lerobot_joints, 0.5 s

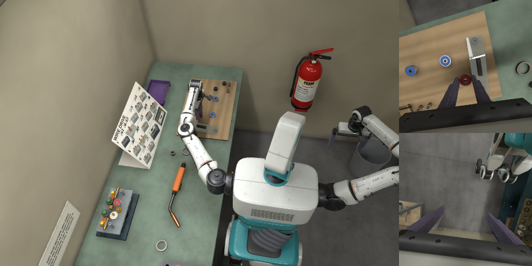R joints -16 128 24 112 -55 81 -148, 382 -336 218, 0 0 -100, 0 100 0, 128. L joints 86 40 -78 42 81 -94 83, 598 442 72, 0 0 -100, -99 13 0, 38. Torso joints 306. Base. Camera -568 110 1600, 55 16 -82, 18 -98 -7
{"right_j1.pos": -15.8, "right_j2.pos": 127.6, "right_j3.pos": 24.4, "right_j4.pos": 111.9, "right_j5.pos": -54.8, "right_j6.pos": 80.9, "right_j7.pos": -147.6, "right_grip.pos": 100, "left_j1.pos": 85.8, "left_j2.pos": 40.4, "left_j3.pos": -78.3, "left_j4.pos": 41.9, "left_j5.pos": 81.2, "left_j6.pos": -93.7, "left_j7.pos": 83.4, "left_grip.pos": 30, "t1.pos": 305.7, "forward.pos": 0.0, "left.pos": 0.0, "turn_left.pos": 0.0}

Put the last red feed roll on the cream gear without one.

{"right_j1.pos": -15.7, "right_j2.pos": 127.6, "right_j3.pos": 24.4, "right_j4.pos": 112.0, "right_j5.pos": -54.8, "right_j6.pos": 81.0, "right_j7.pos": -147.5, "right_grip.pos": 100, "left_j1.pos": 84.8, "left_j2.pos": 46.3, "left_j3.pos": -77.4, "left_j4.pos": 50.8, "left_j5.pos": 81.7, "left_j6.pos": -94.6, "left_j7.pos": 86.3, "left_grip.pos": 22, "t1.pos": 305.8, "forward.pos": -0.4, "left.pos": 0.0, "turn_left.pos": 0.0}
